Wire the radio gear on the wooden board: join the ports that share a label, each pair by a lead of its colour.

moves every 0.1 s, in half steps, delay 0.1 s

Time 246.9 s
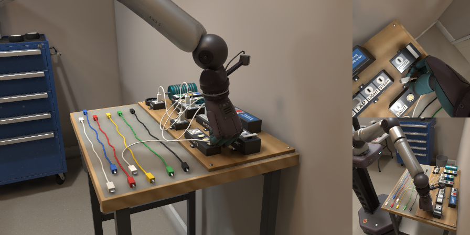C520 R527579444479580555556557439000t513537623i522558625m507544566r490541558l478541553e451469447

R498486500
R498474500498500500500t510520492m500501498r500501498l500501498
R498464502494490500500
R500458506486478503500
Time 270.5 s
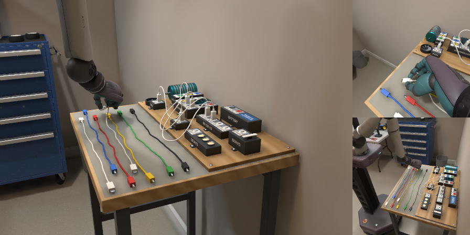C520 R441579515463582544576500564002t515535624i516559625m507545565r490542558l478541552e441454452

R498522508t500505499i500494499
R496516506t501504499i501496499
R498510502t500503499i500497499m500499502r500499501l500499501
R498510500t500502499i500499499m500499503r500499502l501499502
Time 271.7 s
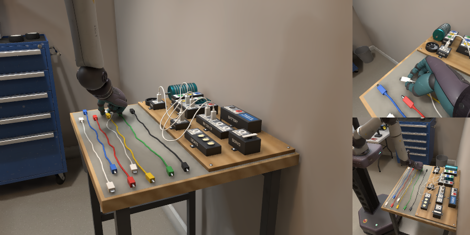C520 R441584516460582542572500569002t515534623i516558624m507544566r490542559l478541554e444458453

Rm500501498r500501498
Rm500501498r500501498l500501499
hold
hold
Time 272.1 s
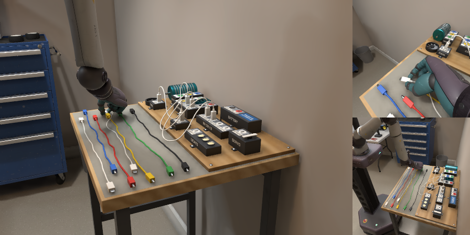C520 R441584516460582541572500569002t515534624i516558624m507545563r490543556l478542551e444458453

R500486498
R504470494500500498500
R517446483494502494500
R530428468487504489500
R551418451481506481500
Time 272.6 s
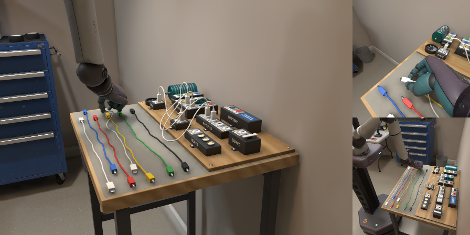C520 R442580515461582541572500569002t514535624i516558624m507545563r490543556l478542551e442455451

R566420438474508476500
R578428427468510472500e421412483
R584438425466512470500
R584448425464512470500
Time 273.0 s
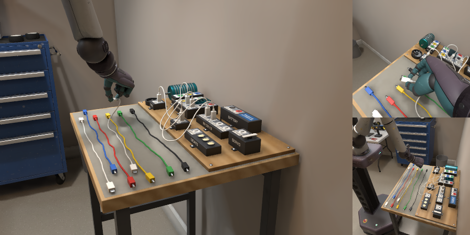C520 R454567505475592529576500565002t514535624i516558624m507545563r490543556l478542551e428436446

R582456425464512470500
R582462429462512470500
R580466431462512472500
R580468437462512472500
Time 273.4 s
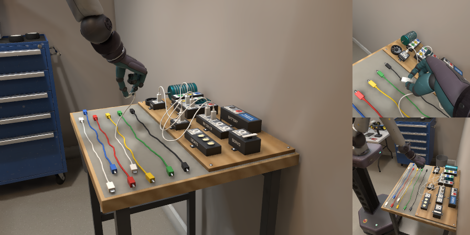C520 R467561494490599513580500561002t514535624i516558624m507545563r490543556l478542551e420431448

R580470439460512472500t503520492
R583472443460512472500
R587472447460512472500
R593476452460512474500
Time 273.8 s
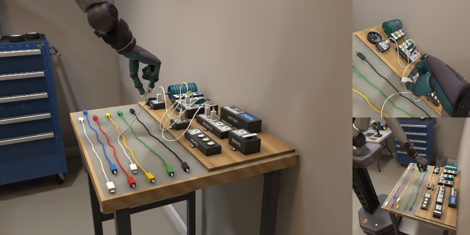C520 R480556483505600492584501555002t514535623i516558624m507545563r490543556l478542551e412429457

R598476460458512474500
R604482470458512474500
R611486479458512475500
R618496493458512477500
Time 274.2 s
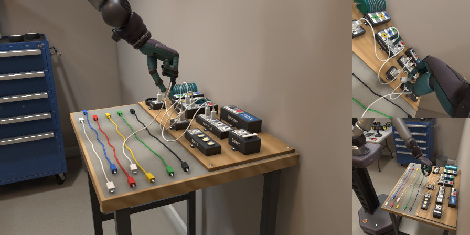C520 R496553475516594469587501549001t515535623i516558625m507545563r490543556l478542551e408436472

R624510502456512477500
R623534505459512478500
R614558503461510480500e547658577
R592574496467508484500
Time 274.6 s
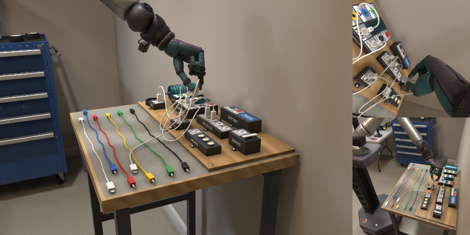C520 R516553473524581447591501542001t515535623i516558625m507545563r490543556l478542551e411453488

R568580492473506488500
R541572489
R523558489492502495500
R511536491
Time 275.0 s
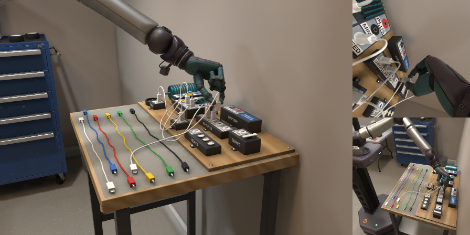C520 R529564472527570433592501538001t515535623i516558625m507545563r490543556l478542551e418475496

hold
hold
hold
R500500498500498500500
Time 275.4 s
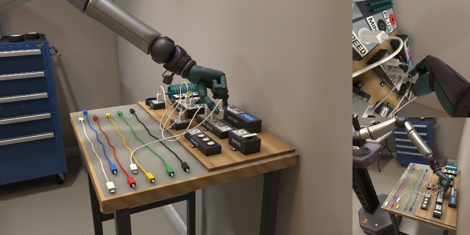C520 R531568471527568432593500538001t515535623i516558625m507545563r490543556l478542551e419481497

hold
hold
hold
R496504498504500494500
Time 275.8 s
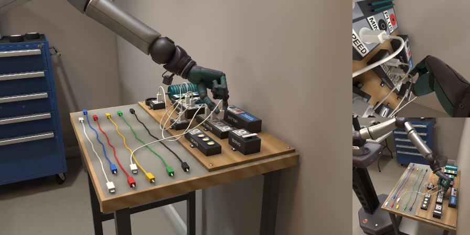C520 R531569472528568433592500539001t515535623i516558625m507545563r490543556l478542551e419481497

R492508500505500490500
R492506502505500490500
hold
hold
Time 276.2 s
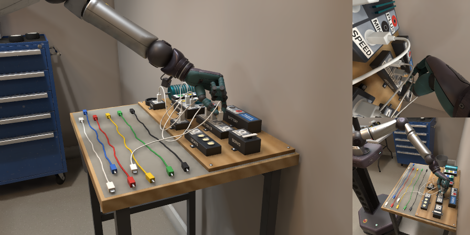C520 R530570472531569434592495539001t515535623i516558625m507545563r490543556l478542551e416485500

R500500496
hold
hold
R500502498
R500504496
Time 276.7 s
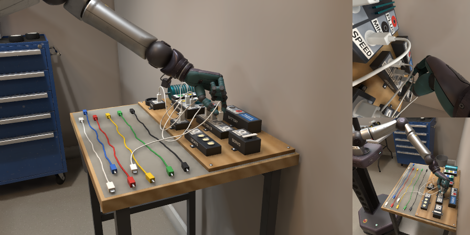C520 R530570472531569434592495539001t515535623i516558625m507545563r490543556l478542551e416486501

R500506496
R500506496
hold
hold
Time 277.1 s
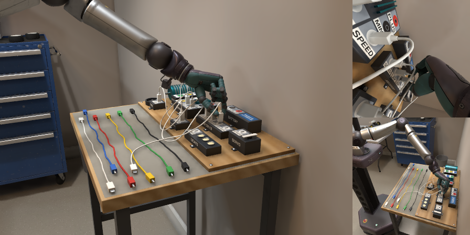C520 R531571472532569434592495539001t514535623i516558625m507545563r490543556l478542551e416487501

hold
R494504496500498498500t504522492i504479491
R492504498502496498500i504478490
R492506498502506496500t503523491
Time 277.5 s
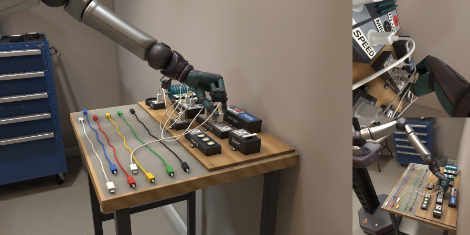C520 R530571472532568435592494539001t514535623i516558625m507545563r490543556l478542551e416487501

R494508498502516496500
R496510498502516494500
R496512496504512492500
R496514496503516490500
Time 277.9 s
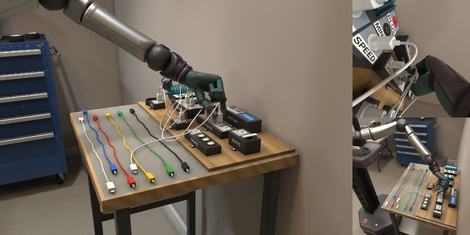C520 R530571472530568433594491533001t513536623i517558625m506545563r490543556l478542551e414489502

R496514494503522490500
R496516494504512494500
R494514492502496496500
R496512494500494498500
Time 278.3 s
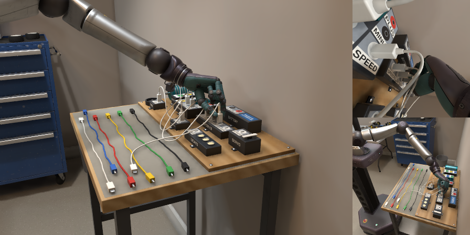C520 R530573472529568433595485526000t509537623i518558625m506545563r490543556l478542551e413494503

R496510494500502500500
R498510494500508502500
hold
hold
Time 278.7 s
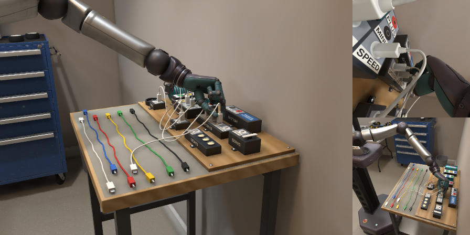C520 R530573473530568433595484526000t509538622i518559625m506545563r490543556l478542551e412496504

hold
hold
R498508494498494506500
R498504494497486512500
R498502496495478516500
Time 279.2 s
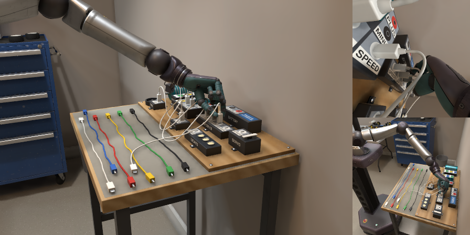C520 R530573473529568433595486527000t509538622i518559625m506545563r490543556l478542551e413495503

R498500496493478516500
R496500496495482512500t507514495i501483493m500499502r500499502l501499501
Rt506502499i499496498m500499506r500497504l500499503
Rt505493501i498504500m500499509r500498508l500498504
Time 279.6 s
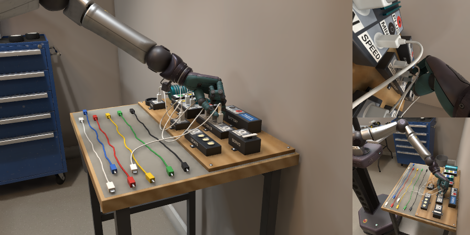C520 R530573472531568434593494537000t510536623i516559625m507544564r490542557l478541552e415490502

Rt505492502i499506501m500500505r500499505
Rt503493502m500500502l500500502
R500498498502500502500t501497501m500500502r500500502l501500502
R500490496510500507500
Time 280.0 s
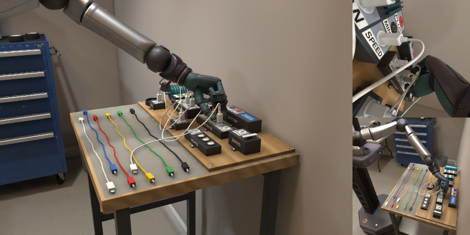C520 R530573472532568434592495539011t515528625i515565626m507544571r490541563l478540556e415489502

R502482494521500513500m500500502r500500502l500500502
R503474490529500518500i500499500m500500502r500500502l500500502
R503472490533500520500
R504470492535498520500
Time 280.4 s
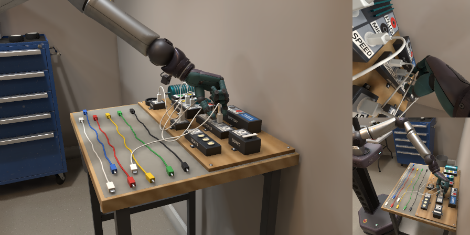C520 R530571472526577442592498538011t516528625i515565626m507543573r490540566l478540558e419480497

R504470494533498518500
R502476496525498513500l501499501
hold
R500492500506500504500
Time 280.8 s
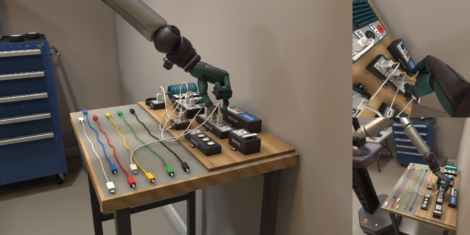C520 R530567472519587455592500539011t516528625i515565626m507543574r490540566l479539559e429463481

hold
R500498498
hold
R500502496t499501500
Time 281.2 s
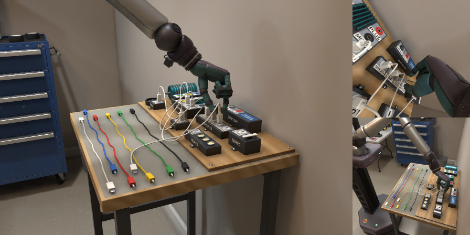C520 R530567472518588457592500539011t516528625i515565626m507543574r490540566l479539560e430461478

R502506494
R502508492
hold
hold
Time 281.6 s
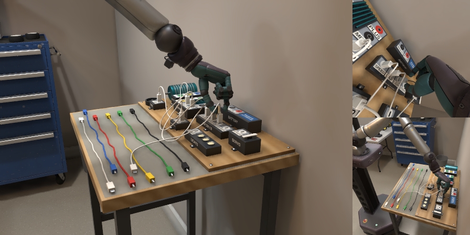C520 R530568471518588457592500539010t515529625i515565626m507543574r490540566l479539560e431462478

hold
Rt500506500i501494500
hold
Rt501506500i501493500
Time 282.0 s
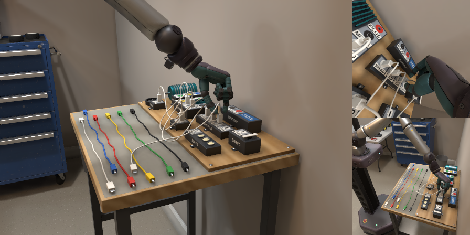C520 R530568471518588457592500539005t515532625i515562626m507543574r490540566l479539560e431462478

Rt500506500i500494500
Rt500505500i501494500
Rt500505499i501494499
Rt500507498i501492498
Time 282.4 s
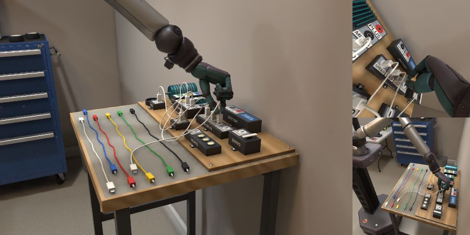C520 R530568471518588457592500539000t515538625i516556626m507543574r490540566l479539560e431462478

Rt502517494i503481493m500500498r500500497l500501498
Rt503527488i505472487m500500497l500500497
Rt502523491i504477490m500500497r500500497
Rt502515495i503485494m500500497r500500497l501500497
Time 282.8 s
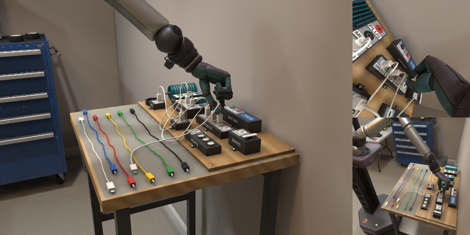C520 R531568471518588457592500539000t515539625i517553626m507543572r490540564l479539557e431462478

R498504498m500500497r500500497
R498506498502500498500t501515495m500500497r500500497l501501498
Rt501518493i501482492m500500497r500500497l500500498
Rt502521492i502479491m500500497l500500498
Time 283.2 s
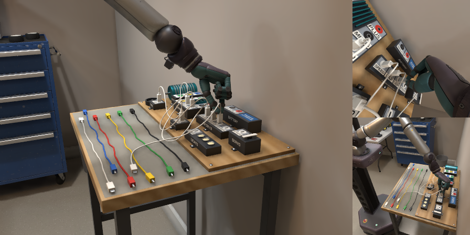C520 R531568471519588457592499539000t515539625i519553626m507543568r490540560l479540554e431462479

Rt503522491i500479490m500500497r500501497l500500498
Rt502523490i499478489l500501498
Rt505524490i503477489m500501498l500501499
Rt506525489i504476488r499501499
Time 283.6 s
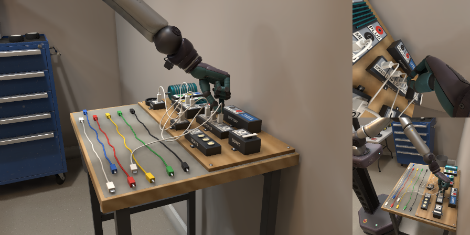C520 R531569472519589458592498539000t511540624i517552626m507544564r490541557l479540552e430463479

R496504494t506526488i505475487l500501500
R494508492500500498500t507527488i505473487r500502499
R494514492502500496500t507528487i505472486
R491520491502492494500
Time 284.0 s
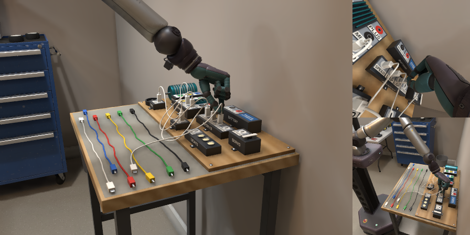C520 R531569472520588458592497539000t511541624i517551626m507544563r490543557l478541552e430463480

R489524491502488494500t507529487i505472485l500500499
R487526491502494496500
R487528489502506498500
R489526491502510500500
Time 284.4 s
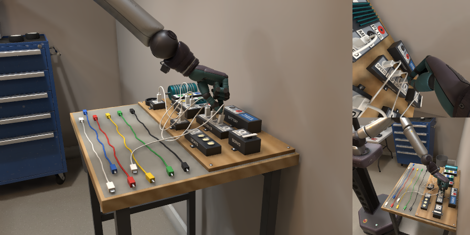C520 R531569472526588461590492543000t512546623i516554626m507544563r490543556l478541551e428466484

hold
Ri507467484m500501499
hold
hold
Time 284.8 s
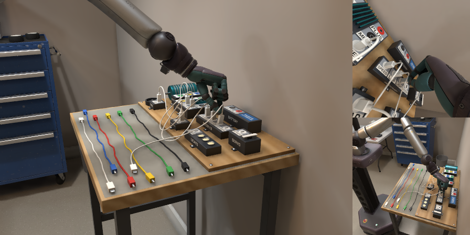C520 R530570472526588460592491539000t511546623i516554626m507545563r490543556l478541551e426468487

hold
R496514492
R498508494500500502500i506469484
R498504496500500500500t506514493i504478490m500499503r499499501l500499501
R498502496t505497499i501496497m500499506r500498506l501499503
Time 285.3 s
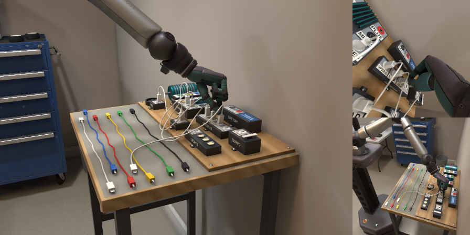C520 R530570472526588460592491539000t511546623i516553626m507545563r490543556l478541551e426468487

R496502496t504485501i499509499m500498509r500499506l501498507
R498500494500500502500t503485501i498512499m500499508r500499504l501499505
R502494494497500510500t502484502i498513500m499500506r500500502
R508484494493500516500t501492501m499500502r500500502l500500502
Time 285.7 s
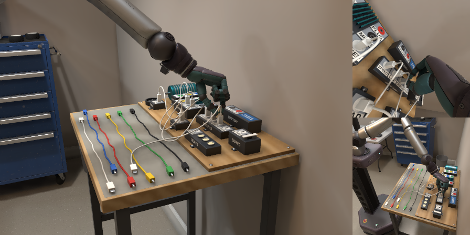C520 R530570472526588460592491539002t515535623i516560625m507543572r490541562l479539557e426468487

R508482498493500516500t500499501i500501501m500500501r500500502
Rr500500502l500500502
hold
Rt500501500r500499501
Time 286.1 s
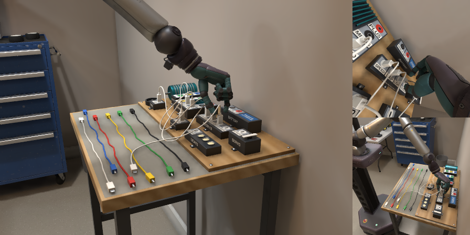C520 R531568471519588457592499539012t515528625i515566626m506543574r490541564l478539559e431462479

Rr500499501
hold
R500502494
R500504492
R497506490
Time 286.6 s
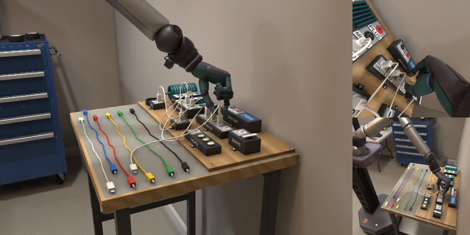C520 R531568471518588457592500539010t515529625i515565626m507543574r490540566l478539559e431462478

R498504492
hold
hold
Rt500506500i501494500
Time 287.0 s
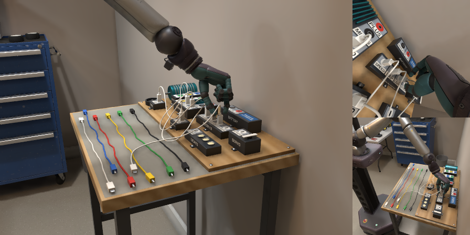C520 R530569470518588457592500539010t515529625i515565626m507543574r490540566l478539559e431462478

hold
Rt499506500i500493500
Rt499506500i500494500
Rt500506500i501494500
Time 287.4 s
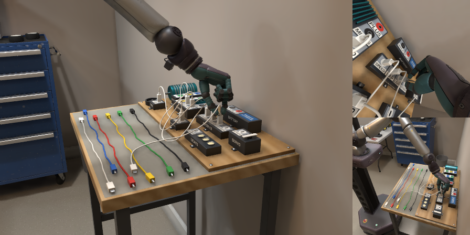C520 R530569470518588457592500539001t515535625i516558626m507543574r490540566l478539559e431462478

Rt500506499i501493499
Rt501506498i501493498
R498502500t502516494i503484494m500500498r500500498l500500499
R498502502t502523491i504476490m500500497r500500497l501500497
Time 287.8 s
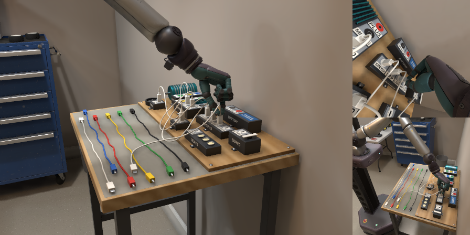C520 R531569470518588457592500539000t515538625i516554626m507543574r490540566l478539559e431462478

R498506502500498498500t501515495i502484494m500500497r500500497
R496508498502500496500t502518494i502482493m500500497r500500497l501501497
R496508496t502521492i503479491m500500497r500500497
R496508496t503523490i504476489m500500497r500500497l500500498
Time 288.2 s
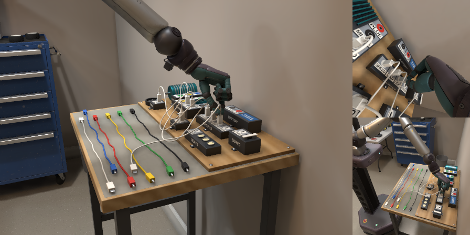C520 R531569471520588457592498539000t514540625i517554626m507544570r490540562l479540556e431463479

R496508496500500500500t504526489i504473487m500500497r500500497l500500498
Rt505528487i505471485m500500497l500500498
Rt505529486i505469484m500500497r500501497l500501498
Rm500500497l500501498
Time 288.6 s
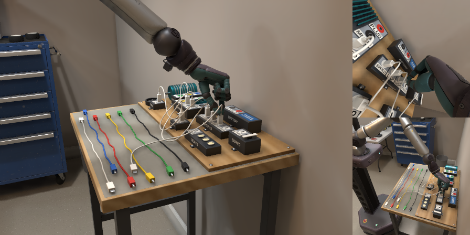C520 R530569471521588458592497539000t513541624i516554626m507544566r490540559l479540553e430464481

hold
R496508496m500501498r499501499l500501499
R494510498500498500500
R494512496502494498500
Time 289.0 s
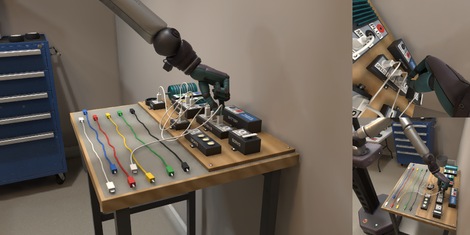C520 R530569471521588458592497539000t513541624i517554626m507544563r490542556l478541551e430464481

R492516495502490498500r500502499
R492518493502496498500
R492518493502504498500
hold
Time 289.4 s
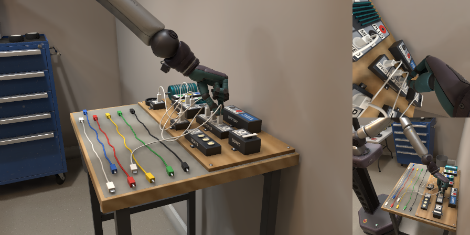C520 R530570472524588459590495542000t513541624i517554626m507545563r490543556l478542551e429465482

R496518492500506500500
hold
hold
hold
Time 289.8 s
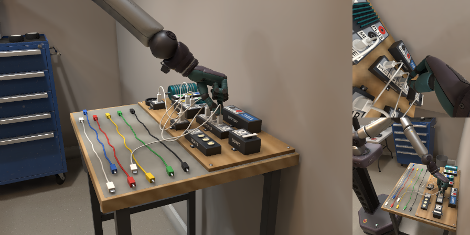C520 R530570472524588459591493540000t511541624i517552626m507545563r490543556l478542551e427466485

R496512492
R498506494500500502500t507528487i505472485
R498504496t506520491i503480490m500500502r500499502l500499501
R498502496t504503498i500497497m500499507r500497506l501499503
R496500496500500500500t504492500i498509499m500499508r500498509l501497506
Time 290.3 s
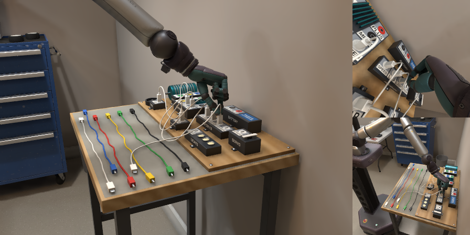C520 R530570472524588459591493540000t512541624i518552626m507544564r490543557l478541552e427466485

R496494498t504491501i498510500m500500506r500499507l501498507
R492480506t503490501i498510501m500500505r500500504
R489462519t501495501i499507501m500500502r500500502l500500502
R478438529t500499500i500501500m500500502l500500501
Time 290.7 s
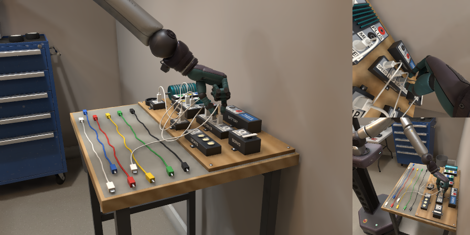C520 R529568472524588459592493540007t516531625i515563625m507544573r490541565l479539559e427466485

R466418528498500500500t499500500
R444414505494502498500i500499500
R424424475490504499500
R407448448488506499500
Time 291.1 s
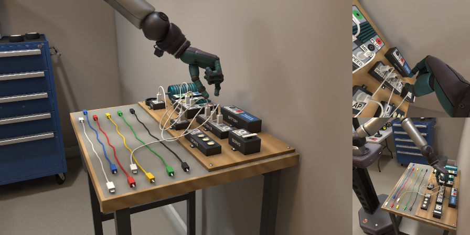C520 R523556476524587458592494540008t515530625i515563625m507544574r490541566l479539559e420456485

R399470428486506499500
R397490418486508497500
R398500412484508497500
R400510410482508497500
